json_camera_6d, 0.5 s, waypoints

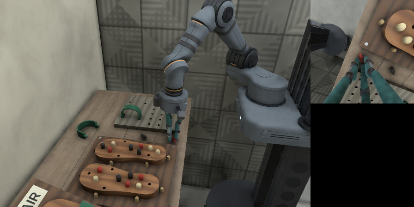R 65 127 999, 0 84 54, -55 45 -70, 19. Camera 648, 0 -84 -54
{"arm": {"position": [0.065, 0.127, 0.999], "rotation": [0.836, 0.293, -0.463, -0.548, 0.450, -0.705], "gripper": 0.019}}

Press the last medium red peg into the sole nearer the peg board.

{"arm": {"position": [0.015, 0.086, 0.958], "rotation": [0.636, 0.503, -0.586, -0.770, 0.472, -0.430], "gripper": 0.017}}
